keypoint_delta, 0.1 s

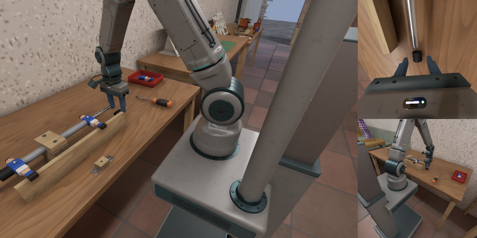R -246 446 676, 0 100 0, -89 0 47, 49. Base. Camera 490, 2 59 81, 100 -3 0

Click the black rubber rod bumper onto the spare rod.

R501520500500500500500500500 B500500500
